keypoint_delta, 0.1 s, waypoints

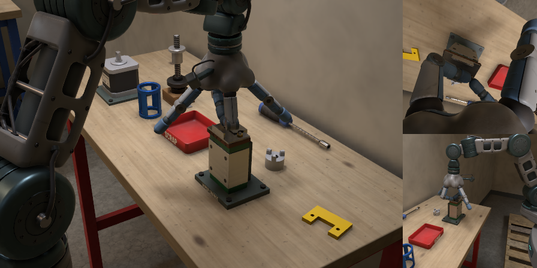R 40 455 820, 1 100 0, -17 0 99, 2, tips 0 -10 127, 122 0 140, 0 11 127, -122 0 140. Camera 1396, 0 50 87, 100 1 0

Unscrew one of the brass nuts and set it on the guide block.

R501501500508499511488499489t500502498i491500506m500497497r509500506
